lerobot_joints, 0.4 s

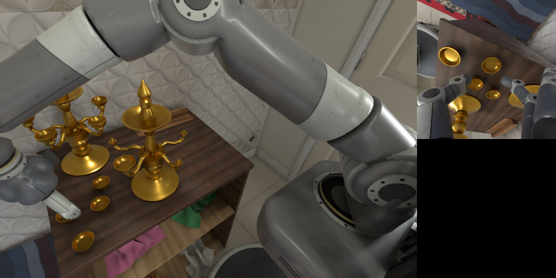R joints -34 57 34 73 -66 82 31, 491 489 88, 10 -19 -98, 93 38 2, 60, tips 0 -43 176, 30 117 164, 0 41 178, -30 125 157. Torso joints 736. Base. Camera 57 399 571, 59 -50 -63, -59 -80 8
{"j1.pos": -33.8, "j2.pos": 56.9, "j3.pos": 34.1, "j4.pos": 72.8, "j5.pos": -65.8, "j6.pos": 81.7, "j7.pos": 30.7, "grip.pos": 39, "thumb_x.pos": 0.0, "thumb_y.pos": -42.8, "thumb_z.pos": 175.7, "index_x.pos": 30.3, "index_y.pos": 116.6, "index_z.pos": 163.9, "middle_x.pos": 0.0, "middle_y.pos": 40.6, "middle_z.pos": 178.1, "ring_x.pos": -30.3, "ring_y.pos": 125.0, "ring_z.pos": 156.5, "t1.pos": 736.3, "forward.pos": 0.0, "left.pos": 0.0, "turn_left.pos": 0.0}

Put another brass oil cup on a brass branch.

{"j1.pos": -34.9, "j2.pos": 59.9, "j3.pos": 33.1, "j4.pos": 69.4, "j5.pos": -66.3, "j6.pos": 80.5, "j7.pos": 30.6, "grip.pos": 40, "thumb_x.pos": 0.0, "thumb_y.pos": -43.1, "thumb_z.pos": 175.8, "index_x.pos": 30.3, "index_y.pos": 121.0, "index_z.pos": 159.8, "middle_x.pos": 0.0, "middle_y.pos": 40.8, "middle_z.pos": 178.1, "ring_x.pos": -30.3, "ring_y.pos": 125.1, "ring_z.pos": 156.4, "t1.pos": 736.3, "forward.pos": 0.0, "left.pos": 0.0, "turn_left.pos": 0.0}
